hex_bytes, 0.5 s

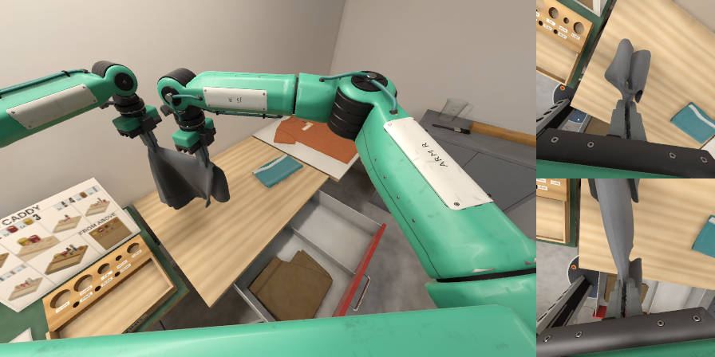R -191 353 414, 0 100 -1, 36 1 93, 4. L -378 353 487, 0 100 0, 37 0 93, 4. Base. Camera 939, 0 72 70, 100 0 0

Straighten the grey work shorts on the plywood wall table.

A6F5EA8A27F47EEB13F72A2884C89980A807B0DF59800800800
